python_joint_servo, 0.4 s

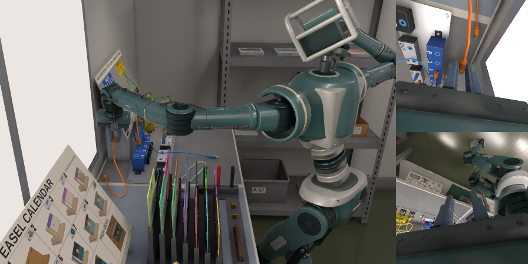R joints 76 110 -30 132 141 -107 -48, 188 -329 350, 3 28 -96, -100 3 -3, 32. L joints 92 60 -89 57 100 -78 -49, 579 486 178, 27 -17 -95, 70 71 8, 14. Torso joints 380. Base. Camera -564 1226 807, 63 -66 -41, -71 -70 2
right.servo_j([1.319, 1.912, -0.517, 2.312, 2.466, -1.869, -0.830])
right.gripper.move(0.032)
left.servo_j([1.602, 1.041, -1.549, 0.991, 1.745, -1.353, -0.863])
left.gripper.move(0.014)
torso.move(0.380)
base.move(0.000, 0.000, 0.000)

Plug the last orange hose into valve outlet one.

left.servo_j([1.767, 1.103, -1.485, 1.175, 1.605, -1.488, -1.106])
left.gripper.move(0.007)
